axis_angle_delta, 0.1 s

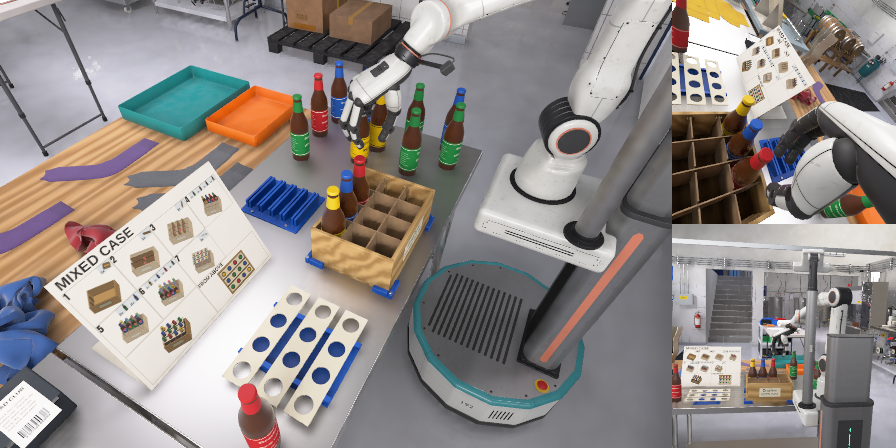R 480 228 278, 1 2 -100, 71 71 2, 41, tips 21 36 176, 34 98 178, 9 98 178, -14 58 93, -30 56 84. Base. Camera 137 1034 859, 34 -61 -71, -88 -48 0

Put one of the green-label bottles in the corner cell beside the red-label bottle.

position: -0.6 -5.1 -0.1; rotation: -0.80 0.60 0.03 0.5; gripper: 4.0; thumb: 0.0 0.0 0.0; ring: 0.0 -0.1 0.1; little: 0.1 0.0 0.0
base: 0.0 0.0 0.0
